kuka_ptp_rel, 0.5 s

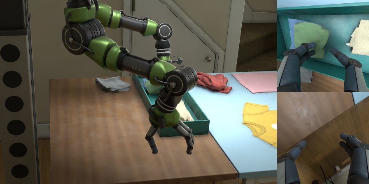R joints 43 1 84 -3 -112 -21, 363 -452 121, 27 1 -96, 88 -42 24, 90, tips 0 -54 146, 12 53 147, -12 52 147. L joints -3 6 70 24 -74 84, 487 194 66, 6 29 -95, -3 -96 -29, 38, tips 0 28 146, 12 -27 147, -12 -27 146. Torso joints 811. Base. Camera 34 -1543 788, 18 90 -39, 98 -18 4

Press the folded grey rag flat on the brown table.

R: GRIP(90.3)
L: PTP_REL {A1 2.81, A2 -3.08, A3 7.49, A4 5.60, A5 -4.30, A6 -4.43}
L: GRIP(38.4)
